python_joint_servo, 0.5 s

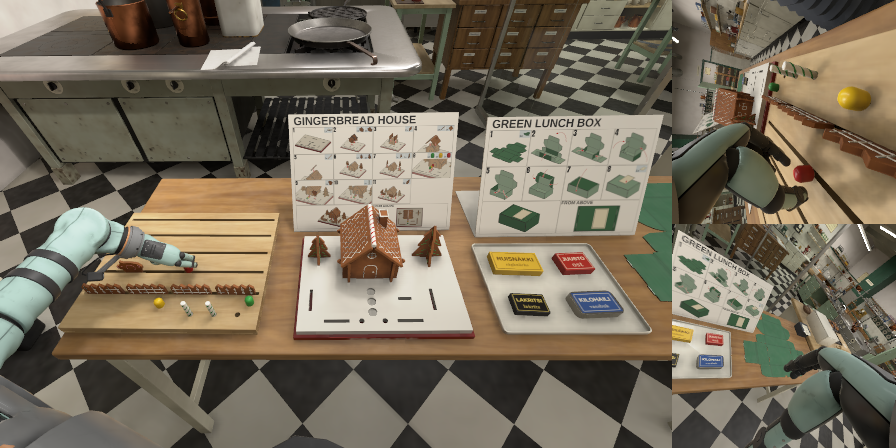R joints 128 107 -105 123 -126 98 -145, 395 -384 1277, -1 0 -100, 91 -42 -1, 81, tips 13 -10 103, 18 89 104, 3 90 105. L joints -4 56 10 75 124 -82 -94, 375 529 902, 46 9 -88, -19 98 0, 17, tips 13 -18 105, 13 -60 106, 6 -36 62. Torso joints 353. Base. Camera 84 31 1487, 65 27 -71, 37 -93 -1
right.servo_j([2.241, 1.860, -1.826, 2.151, -2.202, 1.706, -2.529])
right.gripper.move(0.081)
right.move_thumb(0.013, -0.010, 0.103)
right.move_index(0.018, 0.089, 0.104)
right.move_middle(0.003, 0.090, 0.105)
left.servo_j([-0.064, 0.982, 0.171, 1.305, 2.168, -1.435, -1.649])
left.gripper.move(0.017)
left.move_thumb(0.013, -0.018, 0.105)
left.move_index(0.013, -0.060, 0.106)
left.move_middle(0.006, -0.036, 0.062)
torso.move(0.353)
base.move(0.000, 0.000, 0.000)

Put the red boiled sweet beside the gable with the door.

left.servo_j([-0.060, 0.963, 0.166, 1.286, 2.154, -1.428, -1.672])
left.gripper.move(0.011)
left.move_thumb(0.013, -0.023, 0.105)
left.move_index(0.012, -0.055, 0.106)
left.move_middle(0.005, -0.037, 0.061)
